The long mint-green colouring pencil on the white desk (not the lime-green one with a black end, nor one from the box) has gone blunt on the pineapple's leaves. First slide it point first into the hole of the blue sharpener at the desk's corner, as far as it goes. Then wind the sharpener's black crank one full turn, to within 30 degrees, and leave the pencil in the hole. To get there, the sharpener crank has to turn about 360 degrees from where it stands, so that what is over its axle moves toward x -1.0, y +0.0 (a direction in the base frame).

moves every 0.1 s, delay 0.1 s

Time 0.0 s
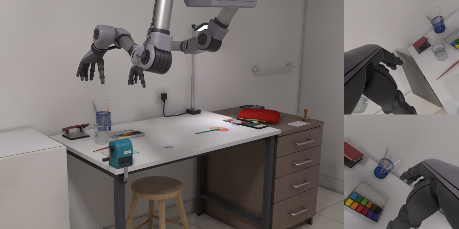C513 R456594832500600500438500578096t515488623i526605624m505606625r484606622l460602603e541535771 L419574736500600500563500422096t515512623i526395624m505394625r484394622l460398603e486544657

hold
Rm500498500
Rm500481499r501490501l500498501
Rm500456485r504458494l505476507
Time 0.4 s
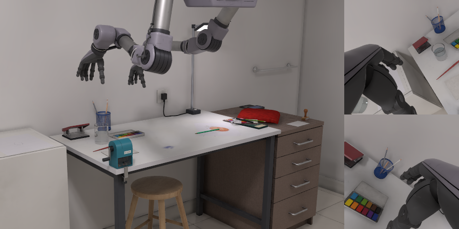C513 R456594832500600500438500578096t515488623i526605624m505604625r484606622l460602603e541535771 L419574736500600500563500422096t515512623i526395624m505394625r484394622l460398603e486544657

Rm500446462r505437467l511447495
Ri500499500m500461457r503451447l512441467
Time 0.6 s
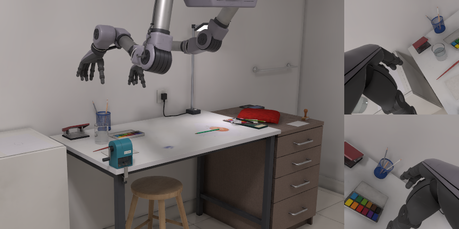C513 R456594832500600500438500578085t515488623i526605624m505570616r487574619l464585609e541535771 L419574736500600500563500422096t515512623i526395624m505394625r484394622l460398603e486544657

Rm500484471r501480455l507464454
Rl501492467
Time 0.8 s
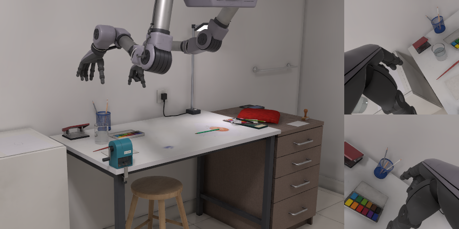C513 R456594832500600500438500578072t515488623i526604625m505545584r489539579l473539585e541535771 L419574736500600500563500422096t515512623i526395624m505394625r484394622l460398603e486544657

Ri500501500m500499494r500501493l499502486
Rm500500495l500501494
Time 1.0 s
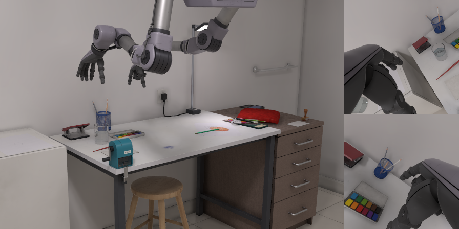C513 R456594832500600500438500578071t515488623i526604624m505543579r489540567l473537564e541535771 L419574736500600500563500422096t515512623i526395624m505394625r484394622l460398603e486544657

Rr500500499 Lt507496501i500497499m500499500
Lt537474501i501491496m500491499r500496499
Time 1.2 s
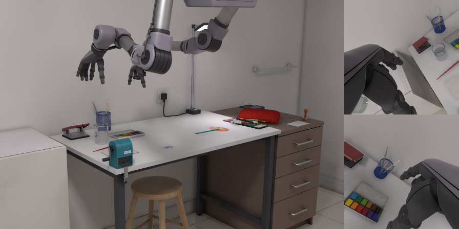C513 R456594832500600500438500578072t515488623i526605624m505543575r489540566l473538560e541535771 L419574736500600500563500422096t515512623i526394624m505394625r484394622l460398603e486544657

Lt557443487i503475486m500478495r499486495l499495497
Lt548419466i504468477m500462483r497472485l498490493
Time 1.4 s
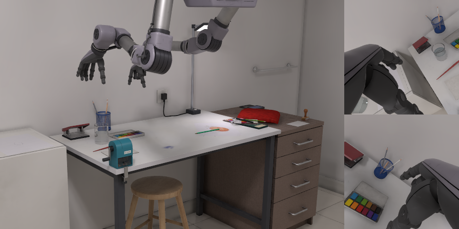C513 R456594832500600500438500578072t515488623i526605625m505543574r489540566l473537560e541535771 L419574736500600500563500422094t541497625i527389622m505387625r484391621l460398603e486544657

Lt508415454i503472476m500466480r497470480l496484486
Lt484442466i502486486m500480484l496484484
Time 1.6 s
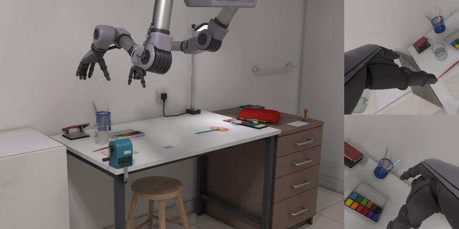C513 R456594832500600500438500578072t515488623i526605625m505543574r489540566l473537560e541535771 L419574736500600500563500422063t580441601i529367608m505360614r482371612l459390598e486544657

Lt481472484i500496496m500492492r499491492l498493493
Lt489492497i500501501m500499499l499497497
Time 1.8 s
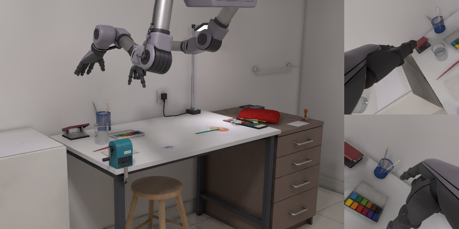C513 R456594832500600500438500578072t515488623i526605625m505543574r489540566l473537560e541535771 L419574736500600500563500422034t566403578i530360601m505349604r480359601l457381590e486544657

Lt495506506i497525519m500521515r501511509l500501501
Lt492521512i494559528m500575519r505553521l505524513
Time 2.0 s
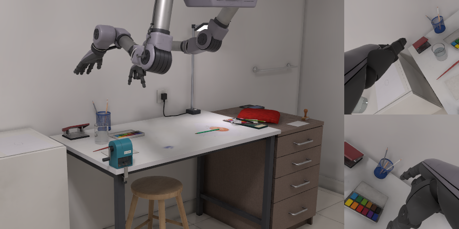C513 R456594832500600500438500578072t515488623i526605625m505543574r489540566l473537560e541535771 L419574736500600500563500422029t560400577i530362603m505349605r480357600l456381589e486544657

Lt482535511i492579519m500600483r508591498l514564508
Lt470543501i494564504m500576454r507583457l515573478
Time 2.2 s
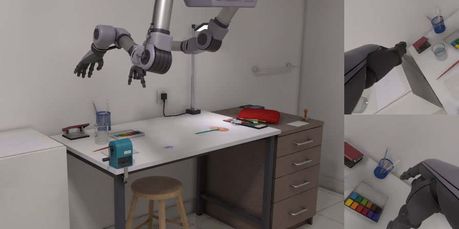C513 R456594832500600500438500578072t515488623i526605625m505543574r489540566l473537560e541535771 L419574736500600500563500422000t555412585i525402627m505404625r484395619l460398601e486544657

Lt472535494m500530456r503544451l509549457
Lt481522493l503516464
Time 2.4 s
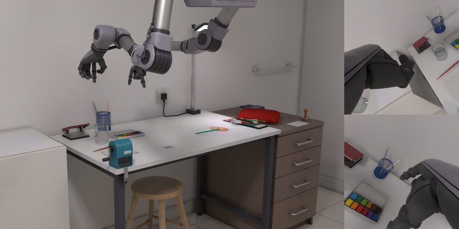C513 R456594832500600500438500578072t515488623i526605625m505543574r489540566l473537560e541535771 L419575736500600500563500422000t535440587i521446627m505455585r489458585l472456584e486544657

Lt492509496i500502499r500501492
Lt497502498i500499501r500500495
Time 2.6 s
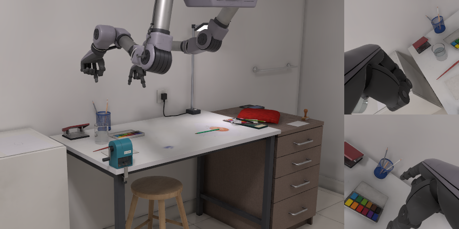C513 R456594832500600500438500578072t515488623i526605625m505543574r489540566l473537560e541535771 L419574736500600500563500422000t524454582i521451625m505456575r489460571l473462561e486544657

R501500501 Lt498501498i500501500m500500499
R504502505502501500500 Lt498501498
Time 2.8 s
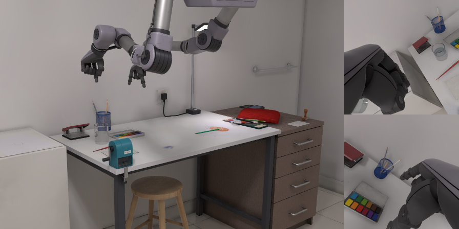C513 R456594832500600500438500578072t515488623i526605625m505543574r489540566l473537560e541535771 L419574736500600500563500422000t523455582i521451625m505457575r489460568l473462559e486544657

R509505513506501500500
R516507521509502500500
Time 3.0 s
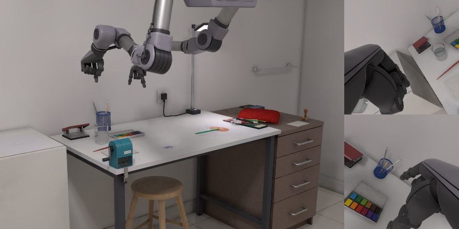C513 R457595833500600502438498579072t515488623i526605625m505543574r489540566l473537560e542535771 L419574736500600500563500422000t521455580i520452625m505456574r489460567l473462559e486544657

R523509529513502500500
R529509534516502500500
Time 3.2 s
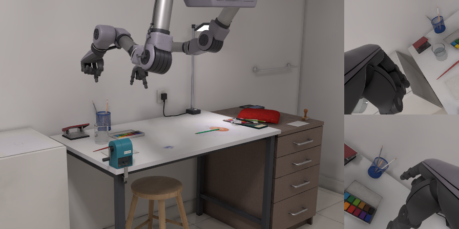C513 R461596839500600509439493579072t515488623i526605625m505543574r489540566l473537560e545537772 L419574736500600500563500422000t521456580i520453625m505456574r489460567l473462559e485544657

R536509539520501500500
R541507542523499500500
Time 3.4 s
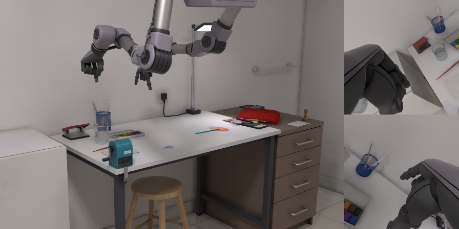C513 R467598847500598522440483578072t515488623i526605625m505543574r489540566l473537560e551539772 L419574736500600500563500422000t521456580i520453625m505456574r489460567l473462559e485544657

R544504542526496499500
R547501540528493498500
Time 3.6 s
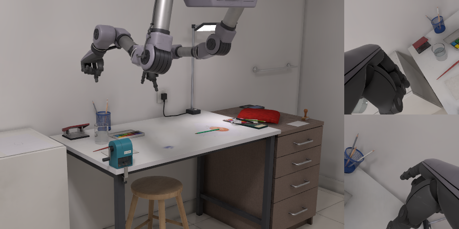C513 R476599856500592538439470573072t515488623i526605625m505543574r489540566l473537560e557541773 L419574736500600500563500422000t521456580i520453625m505456574r489460567l473462559e485544657

R548498534528489497500
R547496526528484497500
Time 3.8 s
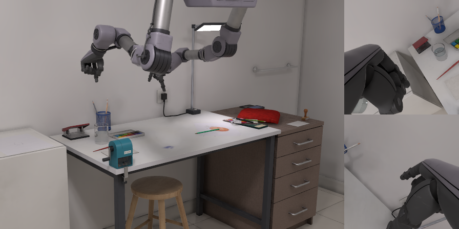C513 R486599865499583556434457562072t515488623i526605625m505543574r489540566l473537560e565543774 L419574736500600500563500422000t521456580i520453625m505456574r489460567l473462559e485544657

R546496517527479495500
R543499505525475493500
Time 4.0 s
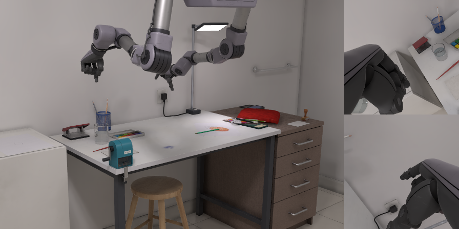C513 R495597871493570571426448544072t515488623i526605625m505543574r489540566l473537560e575544774 L419574736500600500563500422000t521456580i520453625m505456574r489460567l473462559e485544657

R542502494522470491500
R542507482517466489500
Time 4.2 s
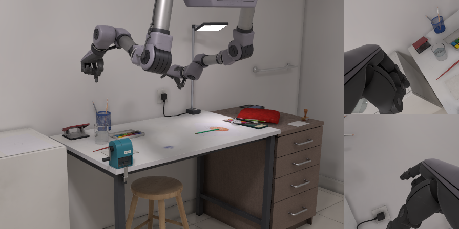C513 R504597871482558580417448519072t515488623i526605625m505543574r489540566l473537560e585544775 L419574736500600500563500422000t521456580i520453625m505456574r489460567l473462559e485544657

R545514472512464486500
R551521464507462482500
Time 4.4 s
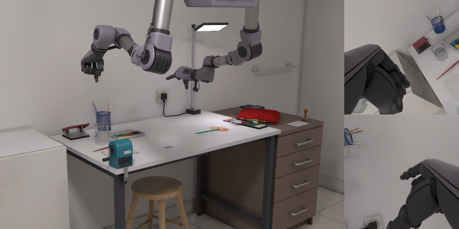C513 R512598867467551579411455492072t515488623i526605625m505543574r489540566l473537560e596543775 L419574736500600500563500422000t521456580i520453625m505456574r489460567l473462559e485544657

R558525458503462479500
R566528454498463477500
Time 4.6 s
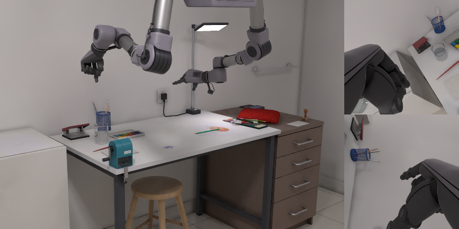C513 R523603858453553571412468466072t515488623i526605625m505543574r489540566l473537560e606541775 L419575736500600500563500422000t521456580i520453625m505456574r489460567l473462559e485544657

R575528453494464475500
R582524456491467473500
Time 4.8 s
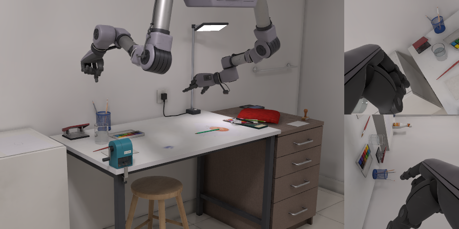C513 R537610848446563556420482443072t515488623i526605625m505543574r489540566l473537560e615537776 L419574736500600500563500422000t521456580i520453625m505456574r489460567l473462559e485544657

R584518461489471473500
R586511464488474472500
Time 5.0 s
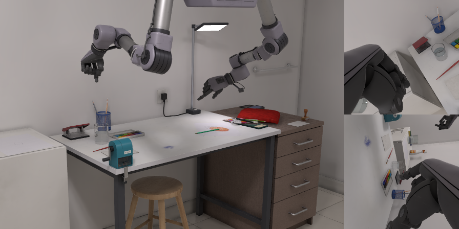C513 R555615838449576540432493427072t515488623i526605625m505543574r489540566l473537560e622533777 L419574736500600500563500422000t521456580i520453625m505456574r489460567l473462559e485544657

R585504470488477472500
R581497476488480474500
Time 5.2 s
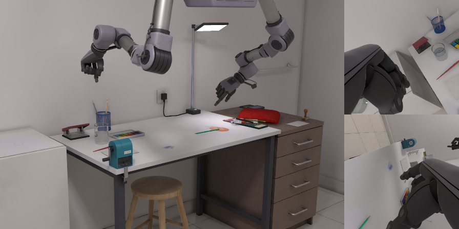C513 R574617830460588525446499416072t515488623i526605625m505543574r489540566l473537560e629529778 L419574736500600500563500422000t521456580i520453625m505456574r489460567l473462559e485544657

R571492482489484476500
R561489486491487479500
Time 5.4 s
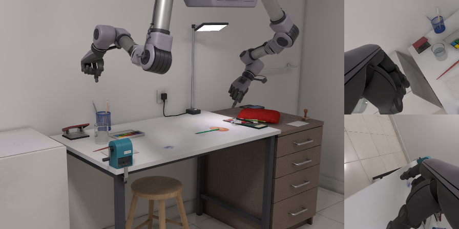C513 R591616825474596513457501410072t515488623i526605625m505543574r489540566l473537560e633525779 L419575736500600500563500422000t521456580i520453625m505456574r489460567l473462559e485544657

R550489489492490482500
R538489493494493486500
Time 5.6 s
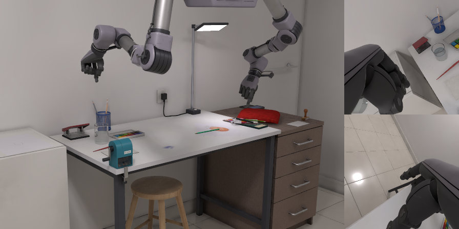C513 R604614822488599506466501406072t515488623i526605625m505543574r489540566l473537560e635523779 L419575736500600500563500422000t521456580i520453625m505456574r489460567l473462559e485544657

R526492496496495490500
R513496498498497495500
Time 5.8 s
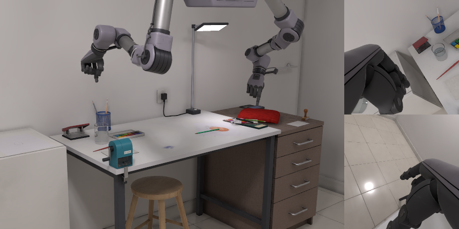C513 R612612821497600501470500405072t515488623i526605625m505543574r489540566l473537560e637521780 L419574736500600500563500422000t521456580i520453625m505456574r489460567l473462559e485544657

hold
R500500500
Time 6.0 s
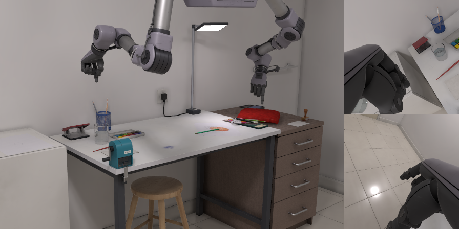C513 R614611820500600500472500404072t515488623i526605625m505543574r489540566l473537560e637521780 L419575736500600500563500422000t521456580i520453625m505456574r489460567l473462559e486544657

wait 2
B500500502
B502497509
